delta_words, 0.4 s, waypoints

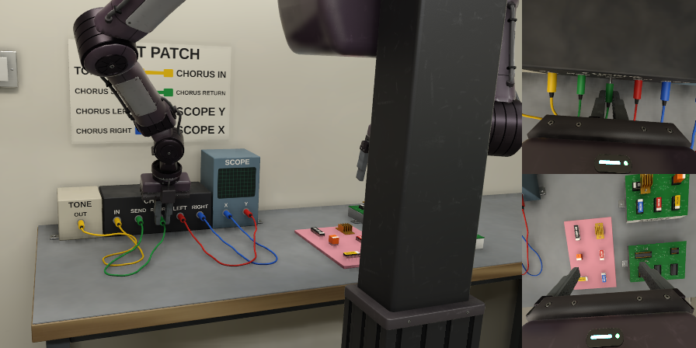R 301 258 1265, -9 97 23, 93 0 36, 110. L -226 390 1268, -13 94 33, 94 0 35, 12. Base. Camera 440, 1 21 98, 100 -4 0

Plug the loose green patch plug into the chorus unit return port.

R left 1 down 1 away 2 tipaway 0 L left 8 up 1 away 20 tipaway 2 close 12 B500500500
